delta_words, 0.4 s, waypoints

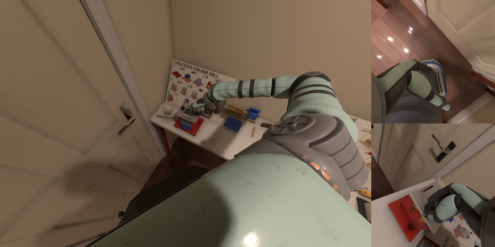R 63 568 433, 2 100 0, -98 2 20, 18, tips 13 23 104, 18 53 105, 3 54 105. L -261 945 -19, 34 51 79, 25 -86 44, 81, tips 13 10 103, 18 -89 104, 3 -90 105. Base. Head -29 57. Camera 1563, 0 84 54, 100 0 0

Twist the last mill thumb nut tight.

R left 1 cw 45 tipleft 1 close 14t501513496i499489496m500495498 L away 1 tipaway 0t500500500 B500500500
